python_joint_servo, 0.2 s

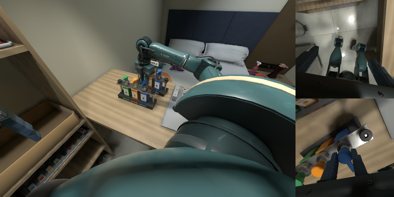R joints 60 66 -50 97 -100 103 114, 453 -398 188, 1 1 -100, -100 -2 -1, 28. L joints 155 26 -132 120 -39 67 -120, 335 112 331, 0 0 -100, 0 -100 0, 110. Torso joints 413. Base. Head -45 45. Camera 87 -58 544, 50 -50 -71, -71 -71 0
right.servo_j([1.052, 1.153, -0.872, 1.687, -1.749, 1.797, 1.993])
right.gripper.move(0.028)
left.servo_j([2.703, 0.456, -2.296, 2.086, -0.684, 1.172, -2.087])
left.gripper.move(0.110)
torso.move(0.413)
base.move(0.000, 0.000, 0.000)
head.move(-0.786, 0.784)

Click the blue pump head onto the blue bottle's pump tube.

right.servo_j([1.060, 1.145, -0.874, 1.675, -1.747, 1.814, 1.987])
right.gripper.move(0.050)
left.servo_j([2.701, 0.455, -2.297, 2.087, -0.685, 1.169, -2.087])
head.move(-0.784, 0.784)
